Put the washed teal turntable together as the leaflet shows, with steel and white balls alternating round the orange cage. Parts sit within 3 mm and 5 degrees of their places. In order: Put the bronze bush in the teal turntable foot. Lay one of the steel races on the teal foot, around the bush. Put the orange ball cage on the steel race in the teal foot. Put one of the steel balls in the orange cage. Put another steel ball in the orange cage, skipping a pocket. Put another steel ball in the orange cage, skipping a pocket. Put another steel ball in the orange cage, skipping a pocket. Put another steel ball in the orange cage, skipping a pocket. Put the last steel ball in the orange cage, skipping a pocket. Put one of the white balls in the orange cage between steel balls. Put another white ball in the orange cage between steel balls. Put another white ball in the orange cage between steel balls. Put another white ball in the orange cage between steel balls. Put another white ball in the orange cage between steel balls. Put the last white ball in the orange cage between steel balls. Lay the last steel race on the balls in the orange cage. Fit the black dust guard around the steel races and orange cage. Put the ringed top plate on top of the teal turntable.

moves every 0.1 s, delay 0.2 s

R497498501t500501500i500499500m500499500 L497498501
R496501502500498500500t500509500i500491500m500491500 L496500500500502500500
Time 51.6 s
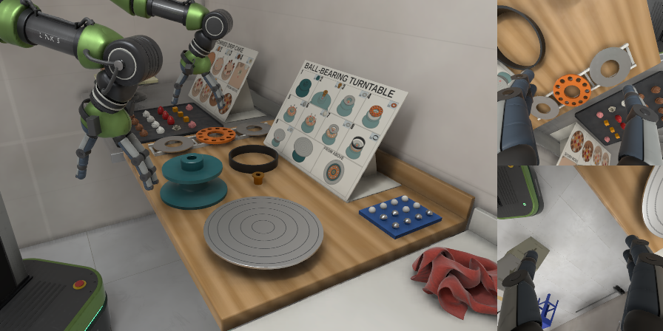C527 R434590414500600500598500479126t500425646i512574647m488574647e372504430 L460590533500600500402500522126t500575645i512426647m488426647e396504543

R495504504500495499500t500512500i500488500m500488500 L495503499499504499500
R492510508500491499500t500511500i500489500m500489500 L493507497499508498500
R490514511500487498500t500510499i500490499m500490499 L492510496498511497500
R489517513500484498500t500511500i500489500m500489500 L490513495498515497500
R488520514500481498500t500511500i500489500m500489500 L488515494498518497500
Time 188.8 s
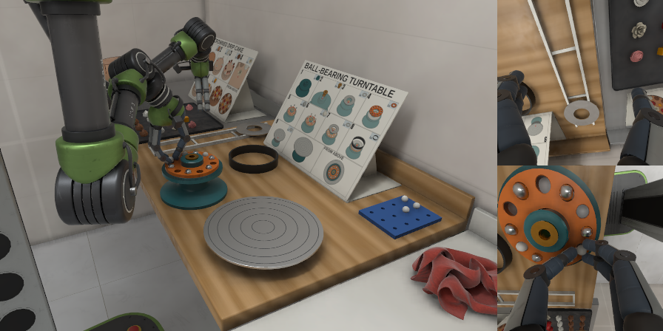C527 R449606471500600500418500443006t500487645i512512647m488509646e439579379 L459599562500600499483501599126t500586639i512415640m488415640e396576500

Rm500504500
Rt500498500
R500495500
R500486500
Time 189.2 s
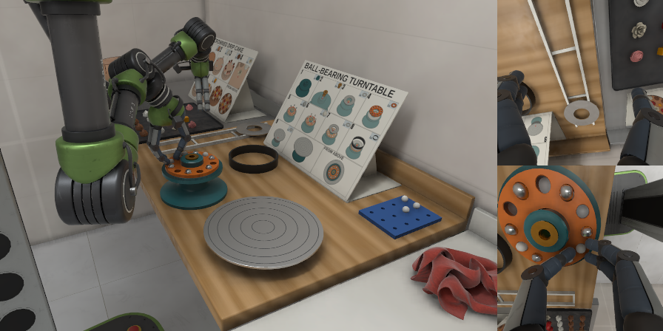C527 R449606471500600500418500443013t500484646i512516647m488514646e439579379 L459599562500600499483501599126t500586639i512415640m488415640e396576500

R507479498500503500500
R519478495500507500500
R536483492500511500500
R551489489500513500500
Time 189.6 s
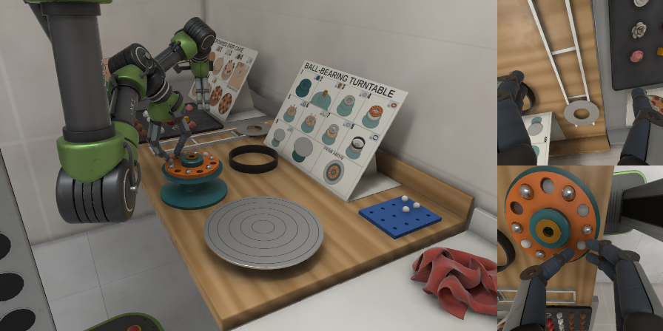C527 R450602471500600500417500444016t500483646i512516647m488515646e439579381 L459599562500600499483501599126t500586639i512415640m488415640e396576500

R561495487500514499500
R565499485500514499500
R566502485500514499500
R566503485500513499500
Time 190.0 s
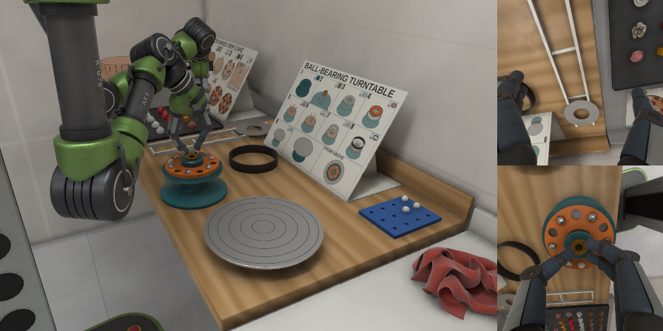C527 R465597468499600500410499456016t500483646i512516647m488515646e436579383 L459599562500600499483501599126t500586639i512415640m488415640e396576500

R567505486500513499500
R567506486500513499500
R567507486500513499500
R566507486499512499500
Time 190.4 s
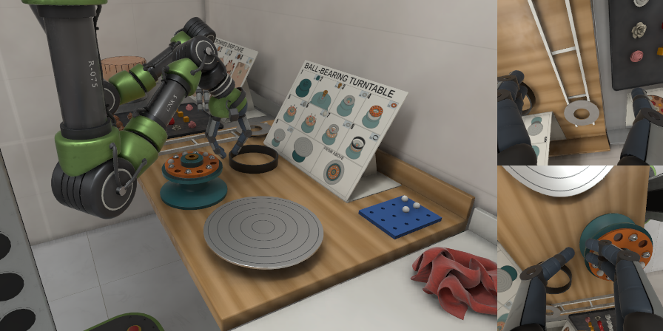C527 R489598463499600500404499472016t500483646i512516647m488515646e435580389 L459599562500600499483501599126t500586639i512415640m488415640e396576500

R566507485499512499500
R566508486500512499500
R566509486500512498500
R566509486500512498500
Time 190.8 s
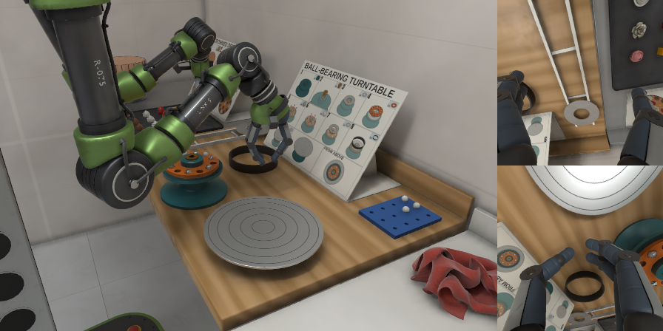C527 R512601458499600500401499487016t500483646i512516647m488515646e441580398 L459599562500600499483501599126t500586639i512415640m488415640e396576500

R566509486500512499500
R567509486500512499500
R566510486500512499500
R566511486499513499500
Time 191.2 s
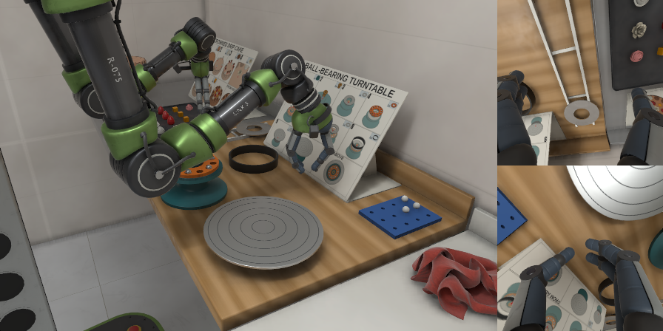C527 R536604453499600500400499501016t500483646i512516647m488515646e453578406 L459599562500600499483501599126t500586639i512415640m488415640e396576500

R566512486500513499500
R566512487500513499500
R565513487500513499500
R564514487500514499500
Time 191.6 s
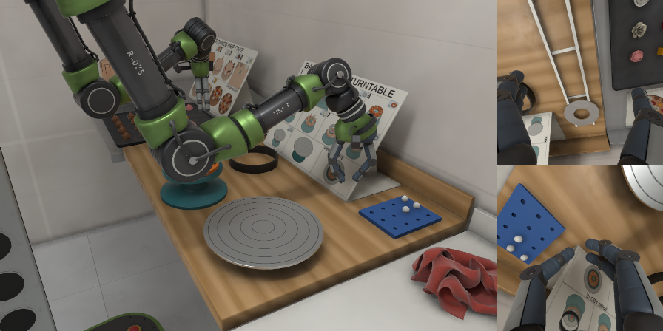C527 R560608448499600500401499517016t500483646i512516647m488515646e469573411 L459599562500600499483501599126t500586639i512415640m488415640e396576500

R559515488500514499500
R550516490500513498500
R535516493500511498500
R519515496
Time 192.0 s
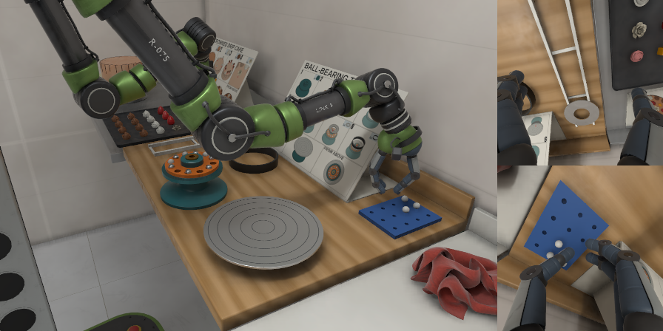C527 R582613444499600500406499533016t500483646i512516647m488515646e487563415 L459599562500600499483501599126t500586639i512415640m488415640e396576500

R507511499500504499500
R500506500
hold
hold
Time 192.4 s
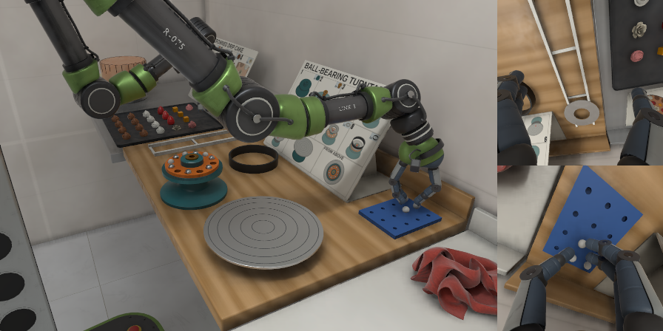C527 R592619442500600500409499542016t500483646i512516647m488515646e496557417 L459599562500600499483501599126t500586639i512415640m488415640e396576500

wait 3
R499499500
hold
hold
R498505500
R497510500
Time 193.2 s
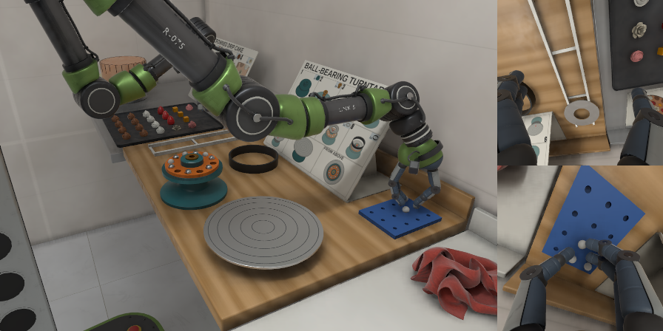C527 R592620442500600500410500543016t500483646i512516647m488515646e496557417 L459599562500600499483501599126t500586639i512415640m488415640e396576500

R497515500
R498514500
R499509500
hold
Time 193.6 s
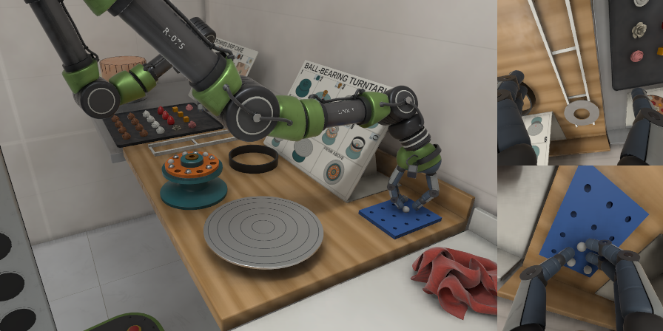C527 R592623442500600500410500543016t500483646i512516647m488515646e496557418 L459599562500600499483501599126t500586639i512415640m488415640e396576500

hold
hold
Rt500505500i500494500m500496500
hold
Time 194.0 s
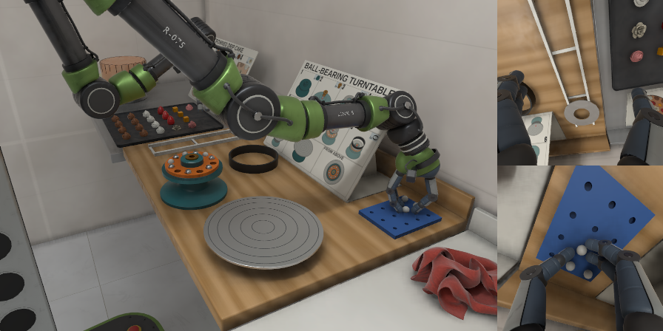C527 R592625442500600500410500543016t500483645i512516647m488515646e496556418 L459599562500600499483501599126t500586639i512415640m488415640e396576500

Rt500505500m500496500
Rt500501500i500499500m500496500
Rm500496501
Rm500496500
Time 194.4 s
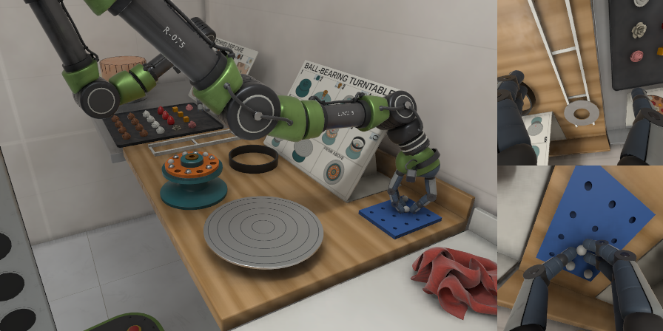C527 R592625442500600500410500543008t500487646i512513647m488512646e496556418 L459599562500600499483501599126t500586639i512415640m488415640e396576500

Rt500502499i500498499m500499499
Rt500506498i500495498m500498498
Rt500509497i500493498m500496498
R498501499t500509497i500492498m500495498
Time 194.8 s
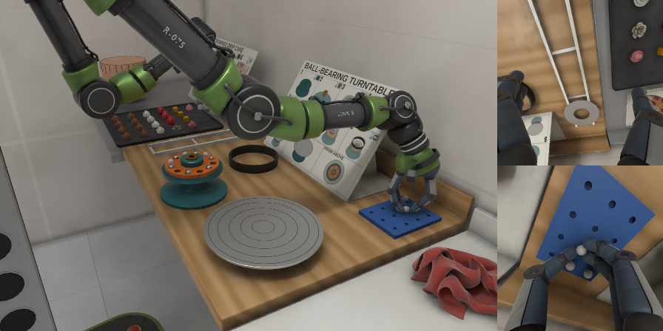C527 R592625442500600500410500543007t500487645i512512647m488510647e496556418 L459599562500600499483501599126t500586639i512415640m488415640e396576500

R498497499t500508497i500492497m500495498
R498489499m500495498
R493482500500498500500
R483479502500495500500
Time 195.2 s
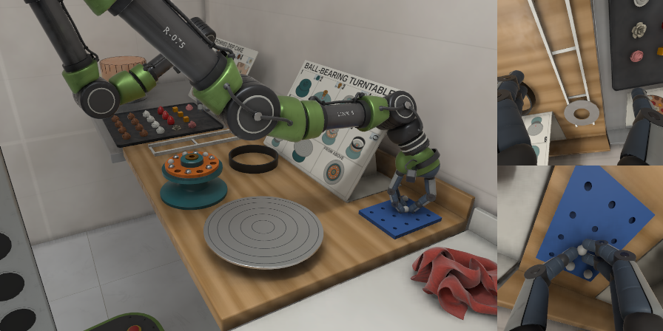C527 R592625442500600500410500543004t500489645i512512647m488509646e496556418 L459599562500600499483501599126t500586639i512415640m488415640e396576500

R468480504500492500500
R452482505500490500500
R441483506500489500500
R435484507500489500500
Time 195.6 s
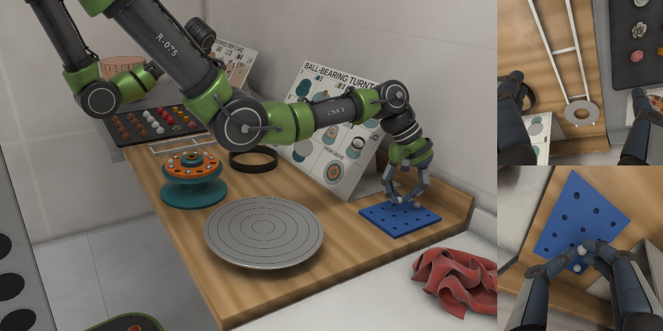C527 R585618443500600500407500537004t500489645i512512647m488509646e490561416 L459599562500600499483501599126t500586639i512415640m488415640e396576500

R433485508500489501500
R433487508500490501500
R433488508500490501500
R432489508500490501500
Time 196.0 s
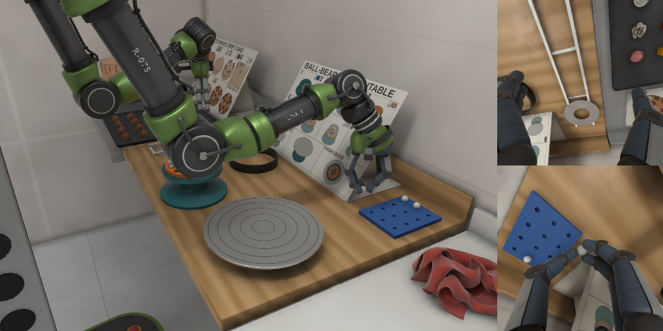C527 R563612446501600500403501524004t500489645i512512647m488509646e472572411 L459599562500600499483501598126t500586639i512415640m488415640e396576500

R432489508500490501500
R432489507500490501500
R433490507500490501500
R433490508500490501500
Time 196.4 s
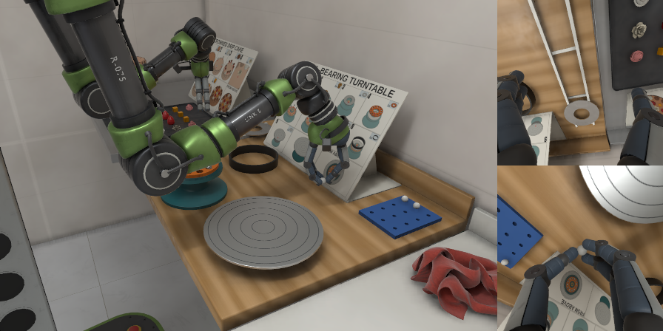C527 R539608448501600500401501512004t500489645i512512647m488508646e454578405 L459599562500600499483501598126t500586639i512415640m488415640e396576500

R433491508500491501500
R432491508500491501500
R432492507500491501500
R432492508500490501500
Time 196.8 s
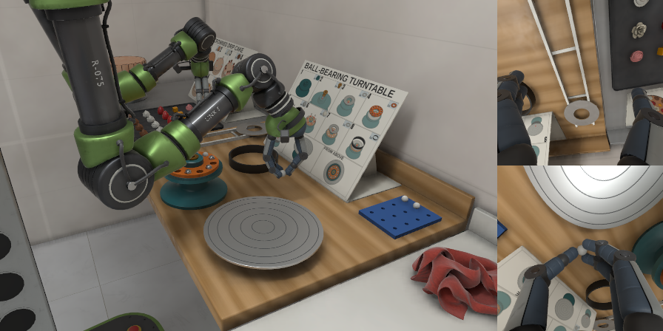C527 R516605451501600500400501501004t500489645i512512647m488508646e440580397 L459599562500600499483501599126t500586639i512415640m488415640e396576500

R432493508500490501500
R432493508500490501500
R432494508500490501500
R432495508500489501500
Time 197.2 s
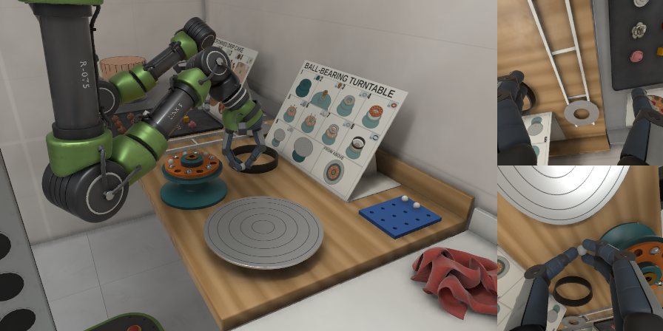C527 R492602454501600500401501489004t500489645i512512647m488508646e432579386 L459599562500600499483501598126t500586639i512415640m488415640e396576500

R434497508500489501500
R437499507500489501500
R447503506500490501500
R462507504500491501500
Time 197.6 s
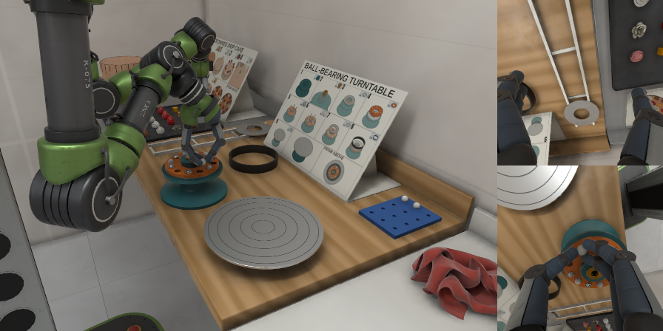C527 R469600457501600500403501476004t500489645i512512647m488508646e433578376 L459599562500600499483501599126t500586639i512415640m488415640e396576500

R477512503500494502500
R489515501
R496513500
hold
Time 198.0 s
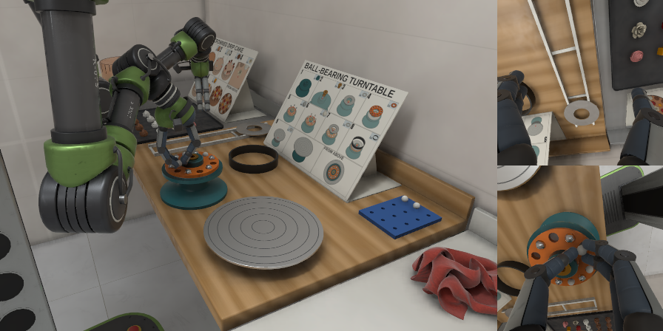C527 R456603458501600500406500466004t500489645i512512647m488508646e437577372 L459599562500600499483501599126t500586639i512415640m488415640e396576500

hold
R499500500
hold
hold
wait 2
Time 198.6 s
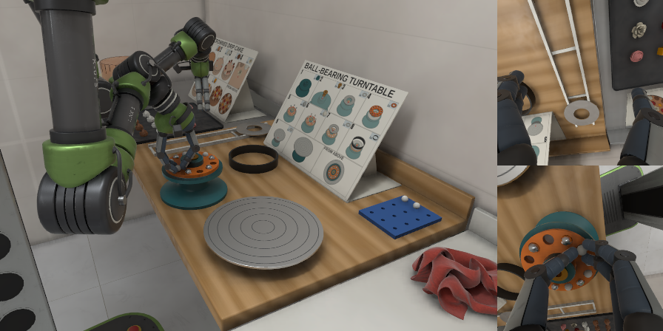C527 R456606458500600500406500466004t500489645i512512647m488508646e438577371 L459599562500600499483501598126t500586639i512415640m488415640e396576500

Rt500504498i500496498m500498499
Rt500501500i500499500m500499500
Rt500498500i500501500m500502500
Rt500497500i500503500m500503500
Rt500496500i500504500m500504500
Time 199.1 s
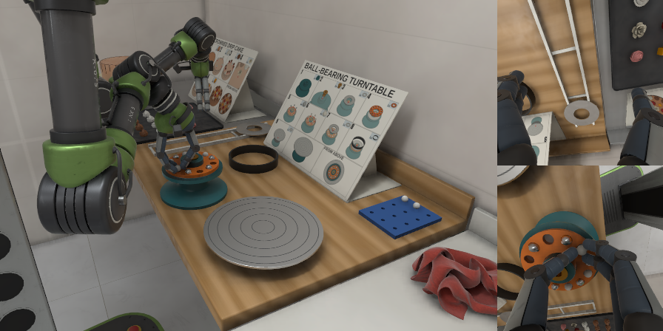C527 R456606458500600500406500466006t500488645i512513647m488509646e438577371 L459599562500600499483501599126t500586639i512415640m488415640e396576500

hold
Rm500504500
Ri500500499
R499496499t500499500
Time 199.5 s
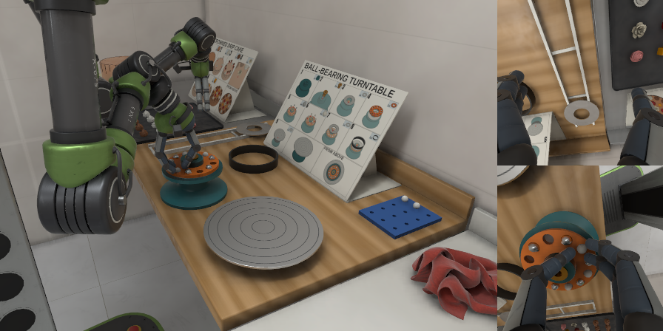C527 R456606458500600500406500466013t500484645i512516647m488513646e438577371 L459599562500600499483501599126t500586639i512415640m488415640e396576500

R499488499m500502501
R504483498
R513484495500501499500
R527489489500502500500
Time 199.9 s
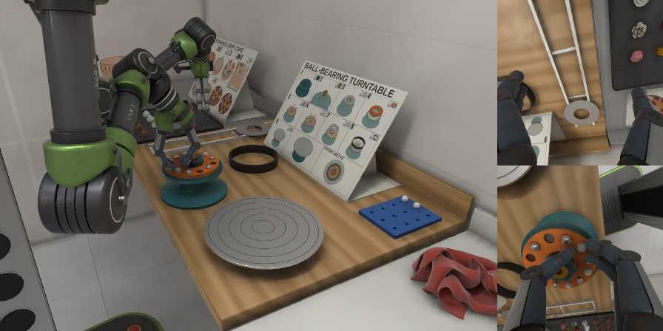C527 R456603458500600500406500466015t500483645i512516646m488515646e438577371 L459599562500600499483501599126t500586639i512415640m488415640e396576500

R542494484500503500500
R554498482500504500500
R561500482500504499500
R564502483500504499500
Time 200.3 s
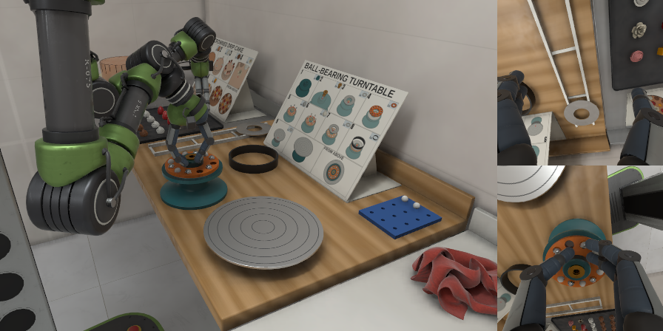C527 R466600455499600500405499469016t500483645i512516646m488516647e434577371 L459599562500600499483501599126t500586639i512415640m488415640e396576500

R565503485500503499500
R566505487500503499500
R567505489500503498500
R567506490500503498500
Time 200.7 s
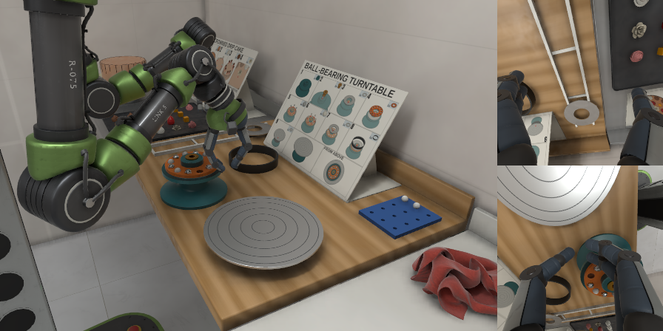C527 R489601449499600500404499473016t500483645i512516646m488516647e427578377 L459599562500600499483501598126t500586639i512415640m488415640e396576500

R567506492500503499500
R566506494500503499500
R567506496500503499500
R567507497500503499500
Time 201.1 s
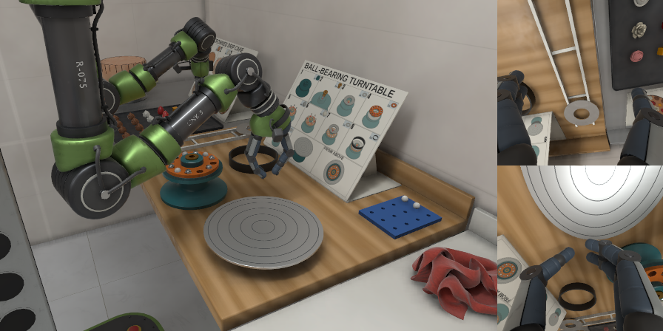C527 R512603446499600500403499477016t500483645i512516646m488516647e432580390 L459599562500600499483501599126t500586639i512415640m488415640e396576500

R567507499500503499500
R566507501500503499500
R566507503500503499500
R566508505500503499500
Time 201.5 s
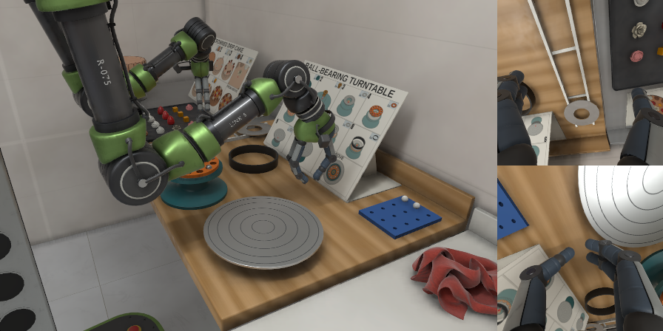C527 R536606445499600500402499480016t500483645i512516646m488516647e447579400 L459599562500600499483501599126t500586639i512415640m488415640e396576500

R566508506500503499500
R566509508500503498500
R565509510500504498500
R565510512500504499500
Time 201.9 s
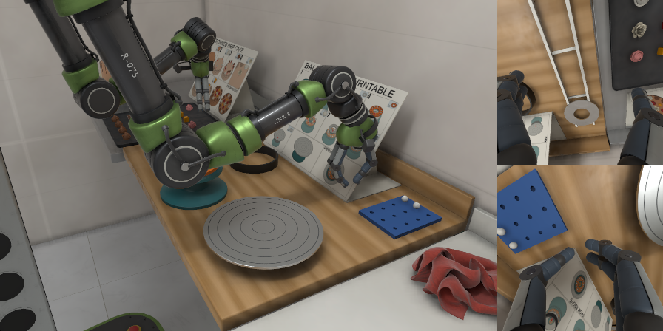C527 R560609446499600500401499484016t500483645i512516646m488516647e465575407 L459599562500600499483501599126t500586639i512415640m488415640e396576500

R564511515501504499500
R559512516501503499500
R550514515500503499500
R536514512500502499500
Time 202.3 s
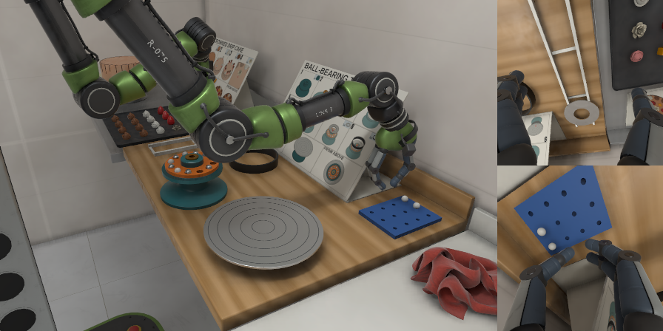C527 R583613450499600500401499489016t500483645i512516646m488516647e484566414 L459599562500600499483501599126t500586639i512415640m488415640e396576500

R520514508
R507511505
hold
R499502501500501499500
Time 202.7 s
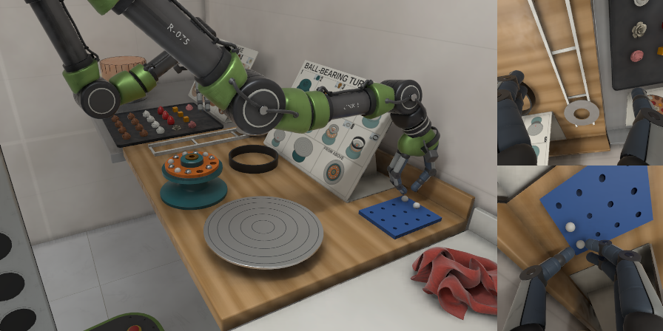C527 R595618454499600500400499491016t500483645i512516646m488516647e498554419 L459599562500600499483501599126t500586639i512415640m488415640e396576500

hold
hold
hold
hold
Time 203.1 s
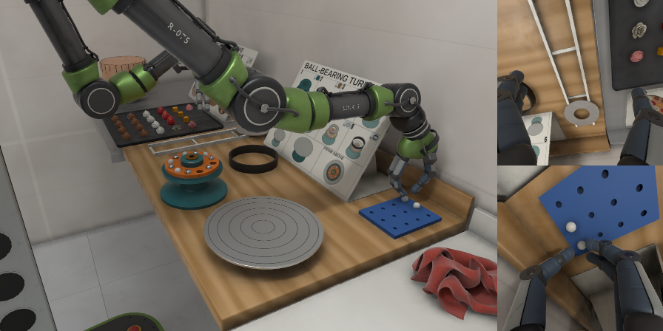C527 R596620454500600500400500492016t500483645i512516646m488516647e499553420 L459599562500600499483501599126t500586639i512415640m488415640e396576500

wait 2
R498504500
R497510500
R497514500
R498513500
R499509499
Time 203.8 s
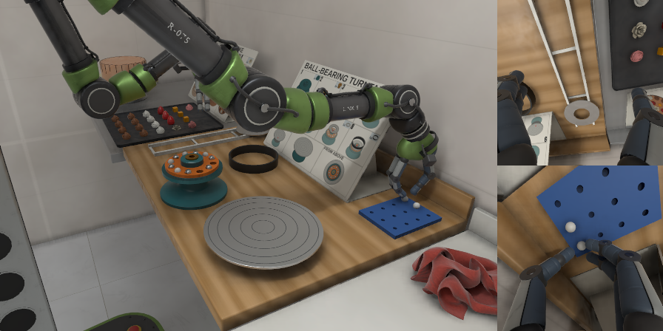C527 R595621454500600500400500492016t500483645i512516646m488516647e499553420 L459599562500600499483501599126t500586639i512415640m488415640e396576500

hold
hold
hold
hold
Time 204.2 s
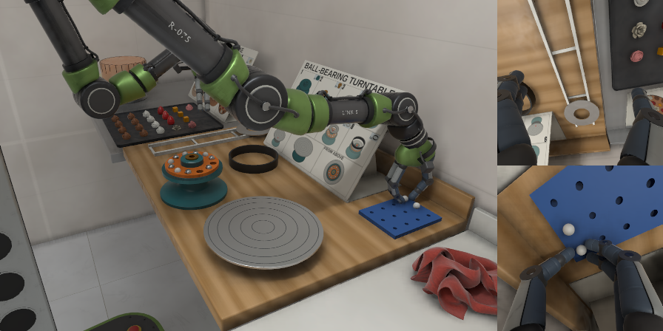C527 R595625455500600500400500492016t500483645i512516646m488516647e499553420 L459599562500600499483501599126t500586639i512415640m488415640e396576500

Rt500504500i500496500m500495500
hold
Rt500505500m500495500
Rt500505500i500496500m500495500
Rt500499500i500501500m500495500
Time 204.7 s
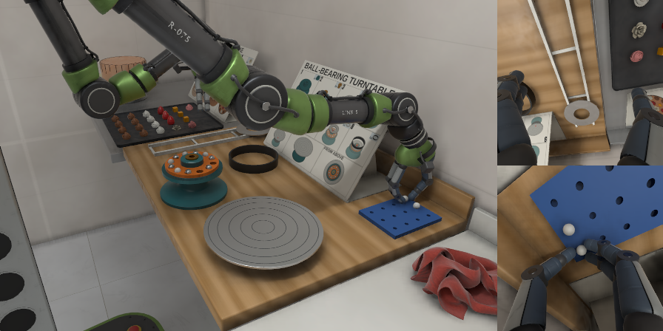C527 R595625455500600500400500492011t500486645i512514646m488513647e499552420 L459599562500600499483501599126t500586639i512415640m488415640e396576500

Rt500501500i500499500m500499500
Rt500504499i500497499m500498499
Rt500508497i500495498m500496498
Rt500509496i500494498m500494497
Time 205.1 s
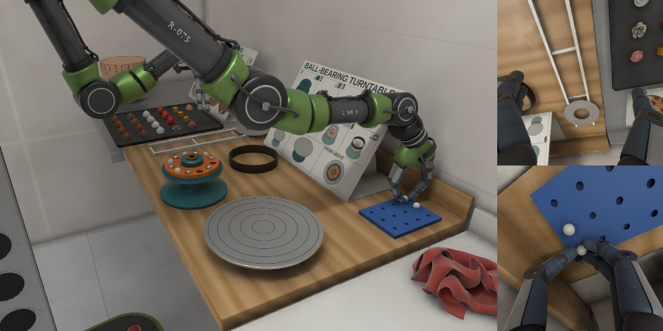C527 R595625455500600500400500492008t500487646i512513647m488510647e499553420 L459599562500600499483501599126t500586639i512415640m488415640e396576500

hold
R498496499t500508497i500493498m500494498
R498489499
R494482498
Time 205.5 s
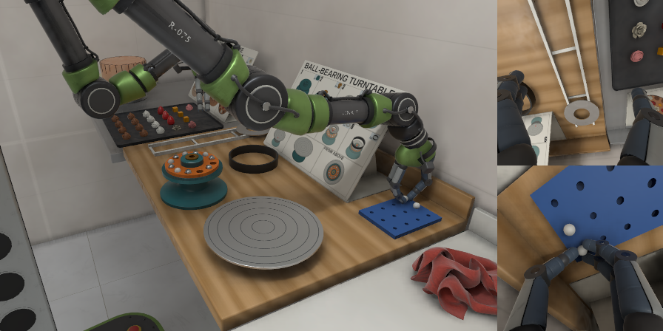C527 R595625455500600500400500492004t500489645i512512646m488509646e499552420 L459599562500600499483501599126t500586639i512415640m488415640e396576500

R487479495
R473481491
R458482487
R447483485
